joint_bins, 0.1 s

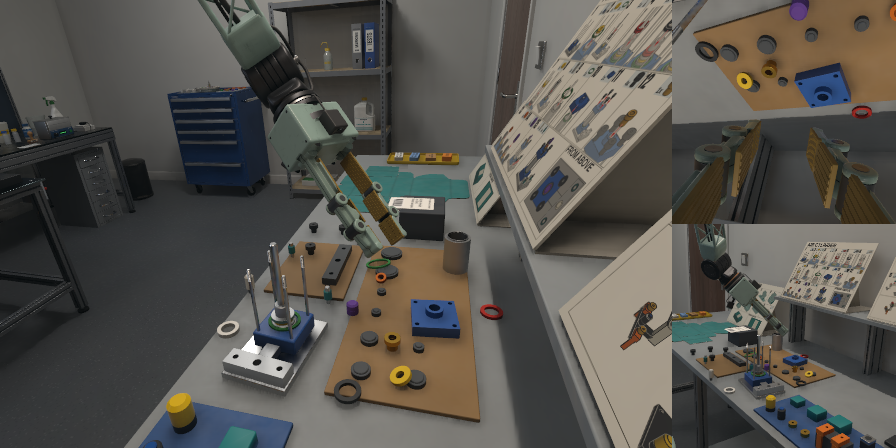R joints -30 40 110 -70 49 132, 810 170 977, 45 -57 -69, 73 68 -9, 53. Torso joints 99. Camera 707 -368 1248, 6 91 -42, 99 -9 -5

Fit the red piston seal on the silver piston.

134 130 123 125 115 118 77 128
